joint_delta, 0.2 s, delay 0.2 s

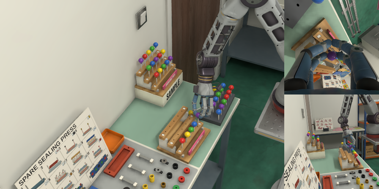R joints -17 28 133 -119 -35 -2, 591 236 117, -16 48 -86, -76 50 42, 0, tips 18 -6 146, 18 7 146, -18 19 146, -18 -19 146. Torso joints 463. Base. Camera 158 1352 1350, 41 -61 -68, -86 -51 -7

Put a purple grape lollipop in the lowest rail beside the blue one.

R496508497509503493500t500502499i500497498m500495498r500505498
